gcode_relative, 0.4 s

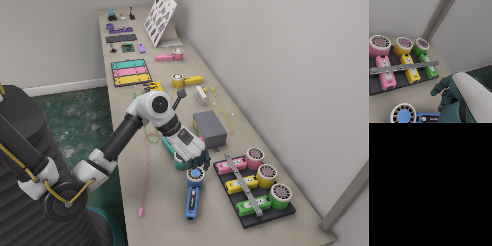R 405 -436 137, 11 3 -99, 19 -98 -1, 49, tips 15 2 125, 15 90 125, 6 43 74, -10 41 66, -21 39 60. Base. Camera 20 -756 729, 55 51 -66, 69 -72 1

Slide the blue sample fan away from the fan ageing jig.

G91 G1 X1.5 Y-0.3 Z0.1 A-0.4 B0.5 C3.0 S49.5
